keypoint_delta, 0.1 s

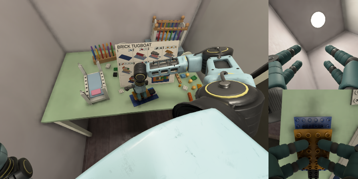R 31 597 344, 1 100 0, -37 0 93, 14, tips 19 -15 108, 19 15 109, -19 15 109, -19 -15 109. L -315 169 9, 15 -95 27, 81 27 52, 46, tips 19 31 131, 19 -32 131, -19 -31 131, -19 31 131. Base. Head -34 57. Camera 659, 0 84 54, 100 0 0

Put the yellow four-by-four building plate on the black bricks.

R501504499492501514503500488t500513490i500481484m500481484r500519484 L500500500504501503496499498t500501499i500500500m500500500r500500500 B500500500
